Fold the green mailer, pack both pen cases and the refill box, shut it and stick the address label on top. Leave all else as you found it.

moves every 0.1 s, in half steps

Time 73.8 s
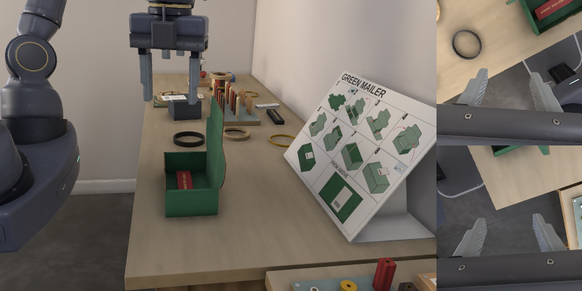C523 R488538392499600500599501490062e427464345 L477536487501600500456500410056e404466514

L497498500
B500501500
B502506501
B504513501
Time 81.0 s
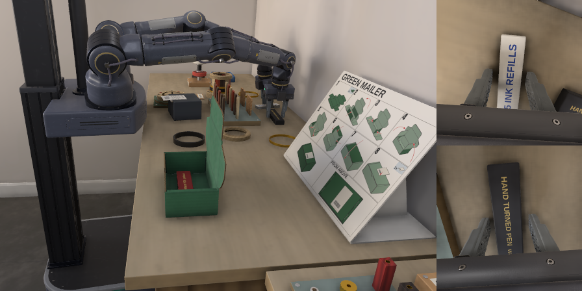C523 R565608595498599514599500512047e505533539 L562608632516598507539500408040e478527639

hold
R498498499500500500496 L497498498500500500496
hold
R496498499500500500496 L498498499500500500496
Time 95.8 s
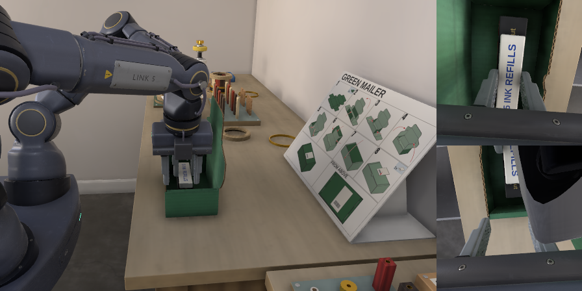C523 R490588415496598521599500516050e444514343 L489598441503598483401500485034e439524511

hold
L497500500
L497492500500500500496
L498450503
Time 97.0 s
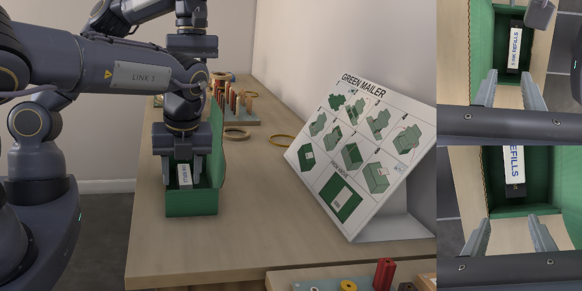C523 R490587415496598521599500516050e444514343 L494549448503598483401500485031e433516505

L595492507500498500500
L565508504
L522506501
hold
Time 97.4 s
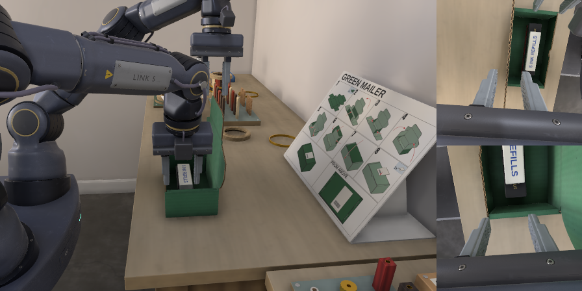C523 R490587415496598521599500516050e444514343 L505550449502598483401499484031e442521498

hold
L500500500500500500500
hold
R500500500
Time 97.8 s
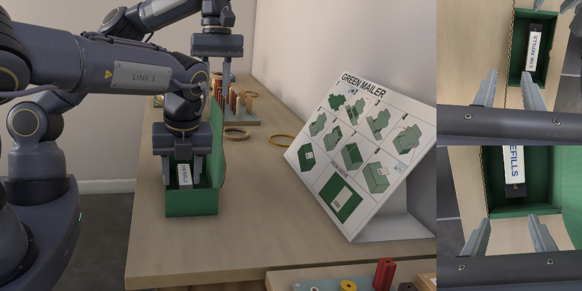C523 R490588415496598521599500516050e444514343 L506550449502598483401499484031e442521497

hold
hold
hold
R499518502 L498512499501500498500
R499534502 L498526496
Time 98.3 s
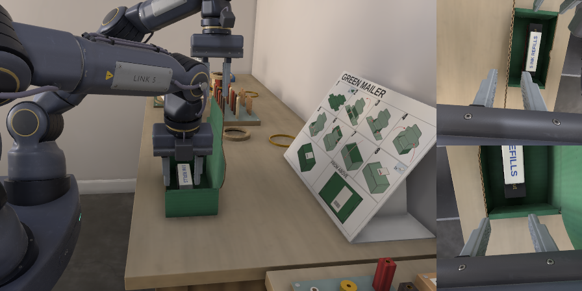C523 R490589415496598521599500516050e445514343 L506551449503598483401500484031e442521498

R497532500 L498534496500500497500
R497518500 L499532494
R497514500 L498530496500500500500
R498518499 L499528494500500500469
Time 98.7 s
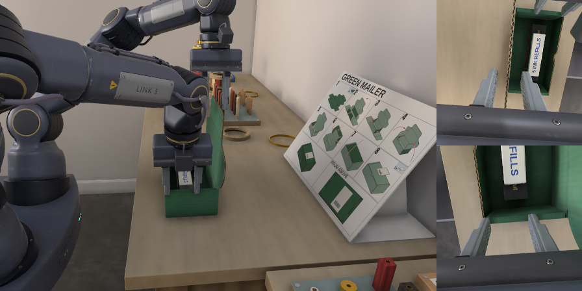C523 R490594415497598521599500516050e446515343 L506559447504598483401501484031e442522500

L500516497500500500500e508512506
L500506500e506510502
hold
hold
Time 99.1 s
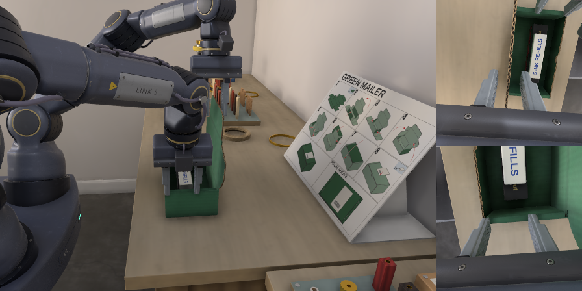C523 R490594415496598521599500516050e446516343 L506561447504598483401501484022e443523501

hold
hold
hold
L497498500501500496500
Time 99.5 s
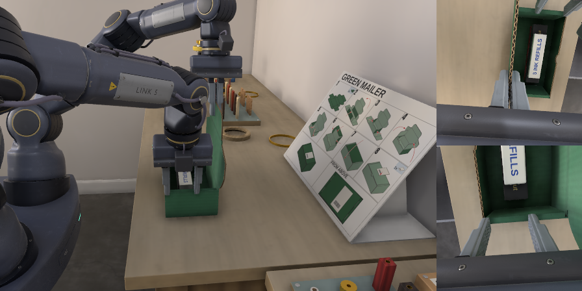C523 R490594415496598522599500516050e446516343 L506561447503598483401501484002e443523501

L486500499502500481500
L475502496505500464500
L475506496508500450500
R498518499 L481506498510500445500
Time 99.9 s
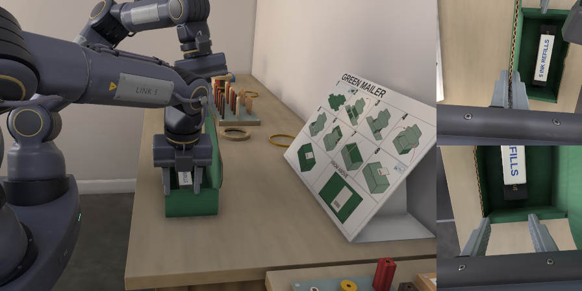C523 R490594415496598521599500516050e446516343 L502561446527595486404525484002e430516507

L488508499509500442500
L492510501512500439500e412462506
L493512502512498439500e424468494
L493512502512498439500
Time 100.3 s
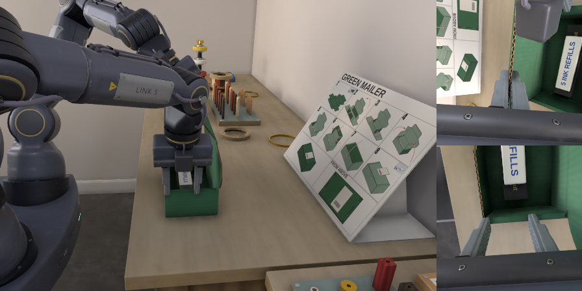C523 R490594415496598521599500516050e446516343 L500563446567574493426566488002e410507509

L493514502511498443500e457476474
L495514504510498447500e487486477
L496516505511498450500e525500487
L501516506511498450500
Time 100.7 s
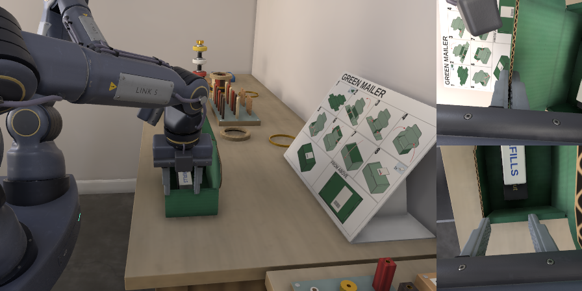C523 R490594415496598522599500516050e446516343 L497565445592539497461592494002e406504504

L502516504511498450500
L502516504508498453500
L503512502505498464500
L503508502503498482500
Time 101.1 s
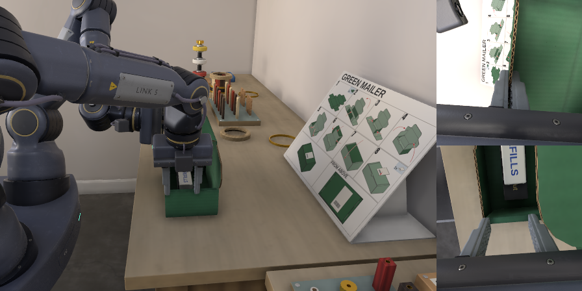C523 R490594416496598522599500516050e446516343 L497567445600504498496600499002e425510501

L505504504500498507500
L505498506496498532500
L505496506494496551500
L502496507493496555500
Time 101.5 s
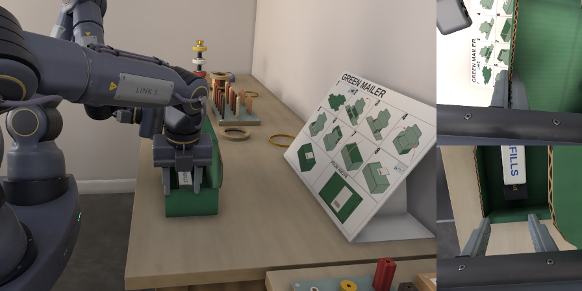C523 R490594416496598522599500516050e446516343 L498566445597523498477597497003e414506503

L502496507491498554500
L505494506490498553500
L508492506492498550527
L506494505493500535500
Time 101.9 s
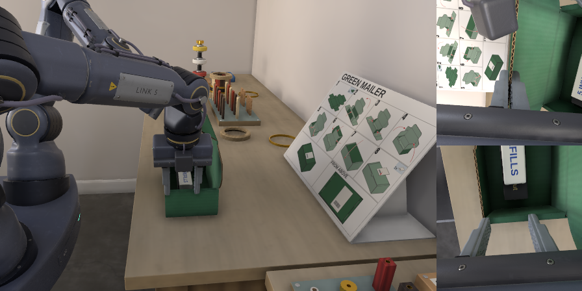C523 R490594415496598522599500516050e446516343 L499563445581558496442581491002e403503504

L502500504496500515500
hold
hold
hold
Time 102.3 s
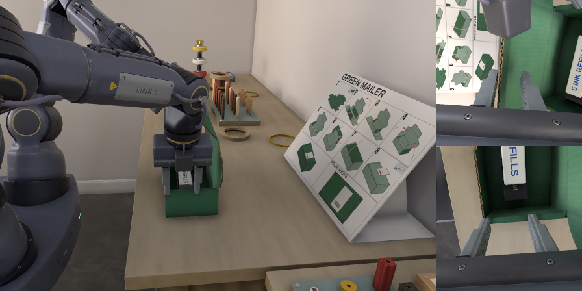C523 R490594416496598522599500516050e446516343 L499564446577563495437577490030e404503505

R498518496498500499480 L500496500
R498498496 L480478510500498503500
R500470497 L451452521500498510500
R503428492491500498500 L448448541503494525500
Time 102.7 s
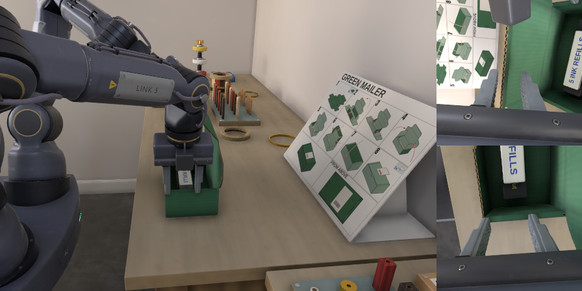C523 R490591415496598521599500516047e445515343 L494559448575566495434574489030e396502505

R509394482484500498500 L464460563507492543500
R525386471475500496500e497488520 L479474577507490553500
R537396465471500495500 L488484579506490555500
R564422473492502497500 L503502578499494554500
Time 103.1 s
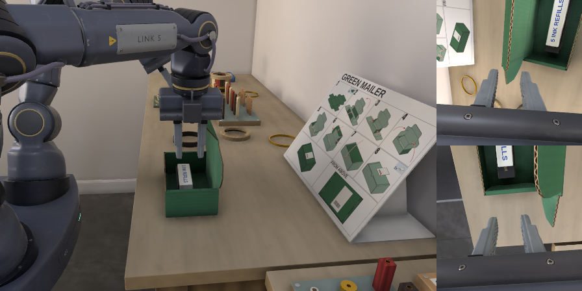C523 R495568409499600505599500516030e444512348 L489552463547588503413547487030e396503506

R593460488525500497500 L521526571484500551500e581530529
R578486494530500498500 L538546565473504548500
R535496497516500499500 L548556562469504547500
L533542543478504531500
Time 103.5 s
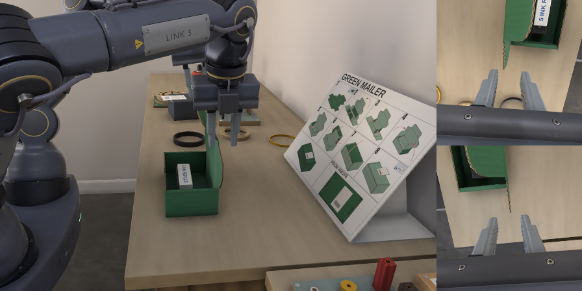C523 R510562408500598519599497516030e450516347 L496560478512598486402509484030e416512513

L511520519491502511500
R496498499
hold
hold
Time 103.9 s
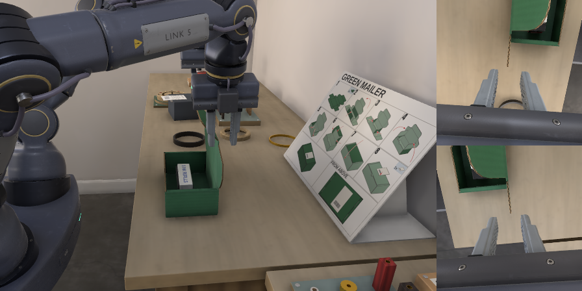C523 R510562408500598520599496516030e450516347 L498562480507598482401504485030e420514515

hold
hold
L501498498
hold
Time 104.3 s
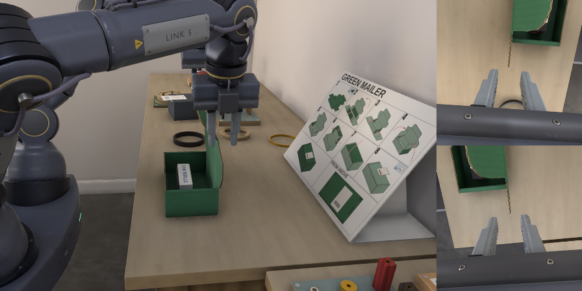C523 R510562408500598520599497516030e450516347 L498562480507598482401504485030e420514514

L498500499
hold
hold
R499518504500500500497 L500518497
R498536509 L499536494499498502500
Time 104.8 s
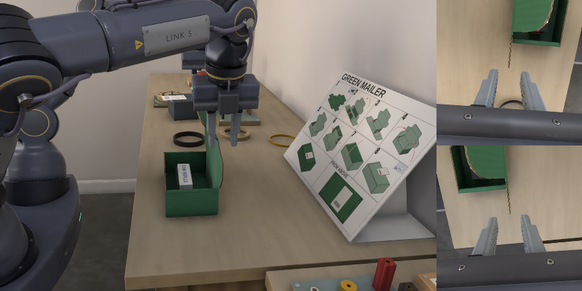C523 R510564408500598519599497516030e450517347 L498564480507598482401504485030e420514515

R500544510 L500544493
R498544509 L500542493
R498544509 L500544493
R498540509500500500494 L499540492500500500494
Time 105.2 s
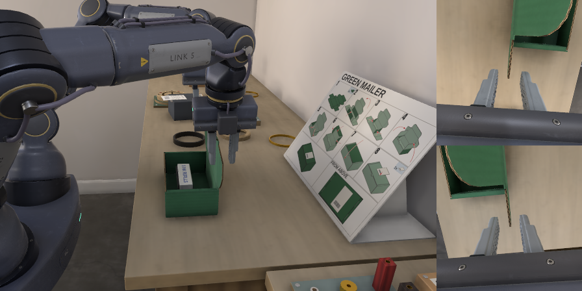C523 R510574411500598519599497516027e452518347 L499574478506598481401503484030e421516516

R499524504 L499524494
R497508500500500500494
hold
R498498499500500500494 L498498499500500500494
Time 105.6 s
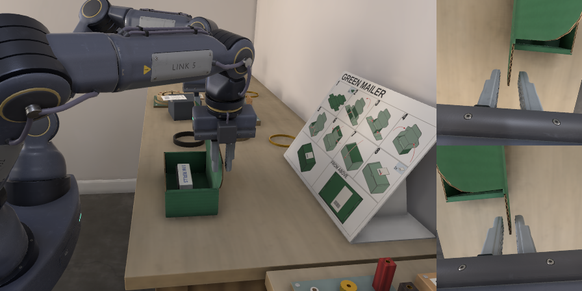C523 R510577411500598519599497516015e452519346 L499577478506598481401503484024e422516516

hold
R498498499500500500497 L498498499500500500494
L497498500
R497498500500500500497 L497498500500500500496
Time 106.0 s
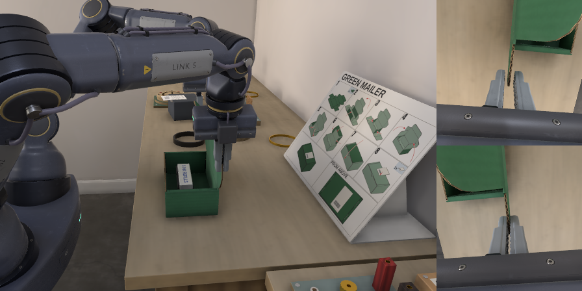C523 R510577411500598519599497516003e452519347 L499577478506598481401503484012e422516516

hold
L498500499500500500497
R498498499500500500504
R497498500501502498500 L497498500501498498500
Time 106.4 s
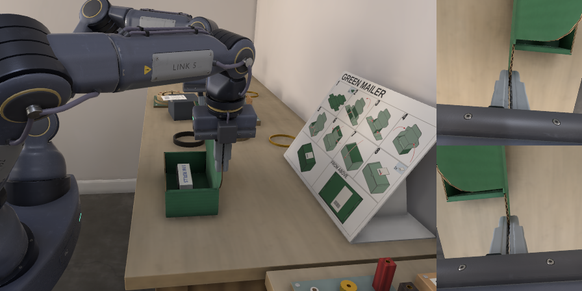C523 R510577411499598519599498516002e453519347 L499577478506598481401503484002e422516516

R493498500501514498500 L491500498500484500500
R486498499501530498500 L487500497500468500500
R480498500502546501500 L482500494500456500504
R479498501502556501500 L479500491500446500500
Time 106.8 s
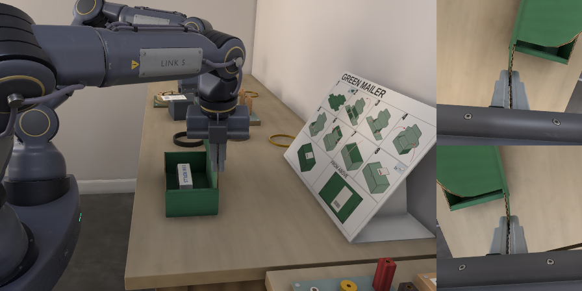C523 R508577411504598520600497494002e448516346 L497577477510598482407503463002e418513515

R478498506503558500500e469478501 L479500489500442500500
R477498507501558498500e472480504 L480500487497440500500
R477498510502558501500 L482500484497440500500
R479498511502560501500 L483500482500442500500
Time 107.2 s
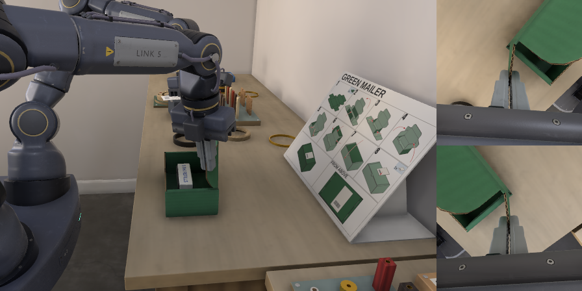C523 R504577412511598518590497457002e441511347 L493577475517598486429502430002e411508511

R479500514503560500500 L485500481498442499500
R481500515504558495500 L486502479498440496500
R479502517505556491500 L486502479496442492500
R479502517506554489500 L486504479497446488500
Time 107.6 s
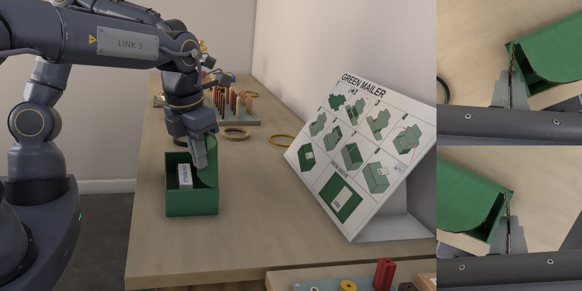C523 R499578415522597512558497419002e435507350 L490578470525597495471503404002e407505507

R479504517508552486500 L486506479497448485500
R481508515511550483500 L486508479496450479500
R479510517514548475500 L486512479495452474500
R479514514515544471500 L486514482494456468500
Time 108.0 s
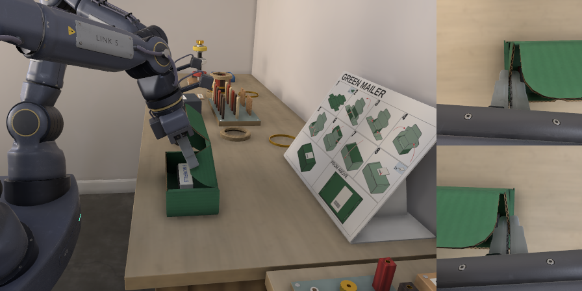C523 R495580419539592507522498403002e429504353 L487580466540592505510502400002e401502503

R480518510517532465500 L485520486496466462500
R481524505515520461500 L483524489499478459500
R482526501513512457500 L482526494501488456500
R484528498510504457500 L487526497506496456500
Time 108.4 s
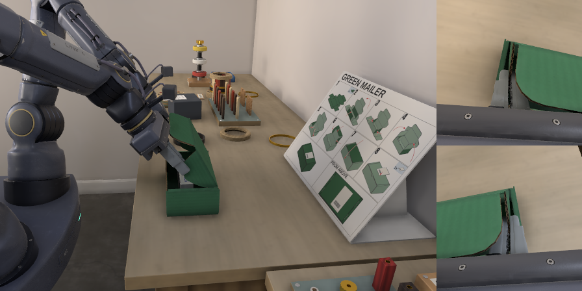C523 R491585420566575508506505400002e424502354 L484585463565575514527494404002e397501501

R488528496506500459500 L488526499507500458500e530502493
R490526497504498462500 L490524500508502460500
R493516500503498477500 L496512499504502475500
R497504500503500492500 L500502497
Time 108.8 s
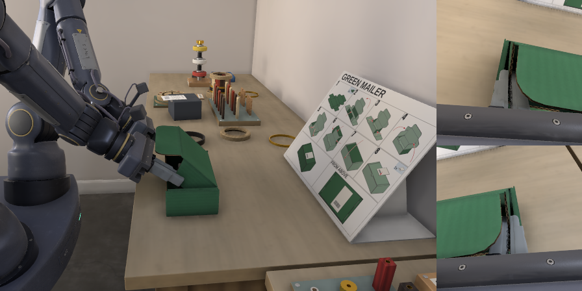C523 R489590420583554511509507401002e430502360 L482590463582554516523493403002e404502499

hold
hold
hold
hold
L500498503507508500500
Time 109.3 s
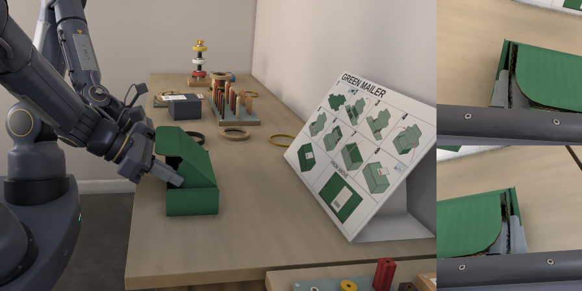C523 R489590420583554511509507401002e430502360 L482590463582554516523492403002e405502499

L500498507513516503512
L498498506510512503500
hold
L498498499
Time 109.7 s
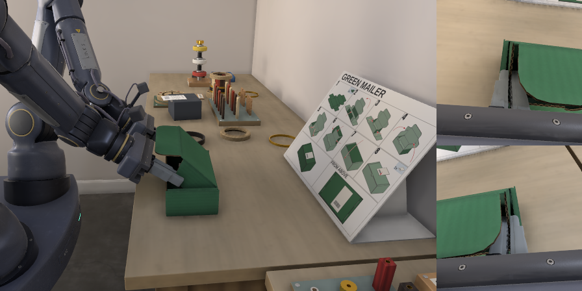C523 R489590420583555511508507401002e430502360 L482590464583555513516499401002e402502500

hold
hold
L496496499
L481488498503502500500
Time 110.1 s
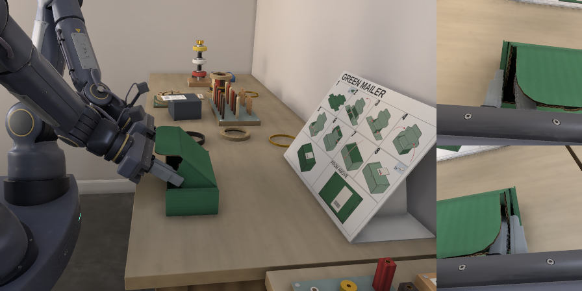C523 R489590420583554511509507401002e430502360 L482590464583555513516499401014e402501500

L464478498506506499500
L460474500509508502500
L464474505510510503540
L467474523517514511540
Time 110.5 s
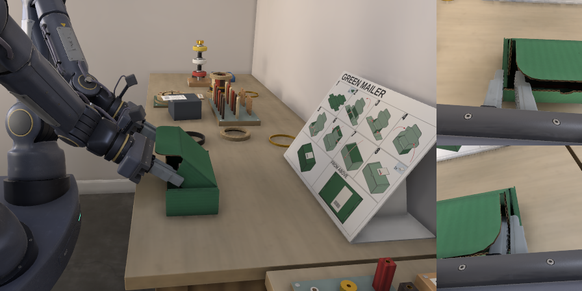C523 R489590420583555511509507401002e430502360 L475585464583555511510505401014e388501502

L471470541525518517540
L479468544528520519536
L487466533529524522500
L494466521527528524500
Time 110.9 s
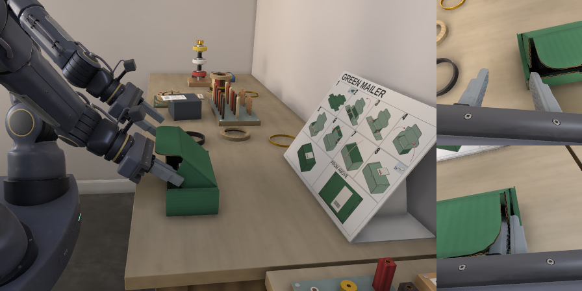C523 R489590420583555511508507401002e430502360 L470578473576564511493525403055e368504504

L500466510525532527500e486510515
L506466499527536531500
L510466493530538533500
L513464490530540533500
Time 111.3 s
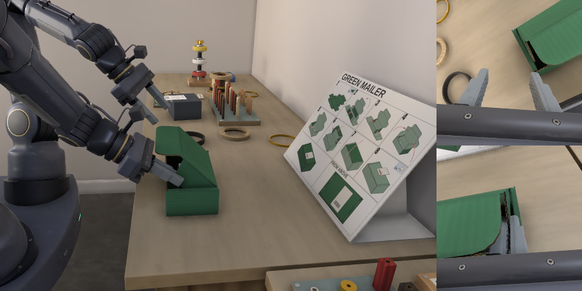C523 R489590420583555511508507401002e430502360 L472570473563578507462538415055e369504506

L516468482528542532500
L518474473525544529500
L519482462521544529500
L520492447519548527500
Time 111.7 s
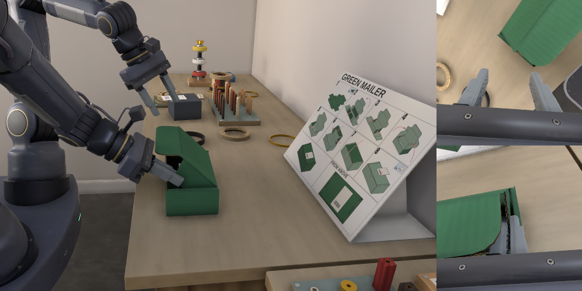C523 R489590420583555511508507401002e430502360 L476564468544589505429538441055e382501503

L522498439518550526500
L520500437515548527500
L517510445513542523500
L515522454511536519500
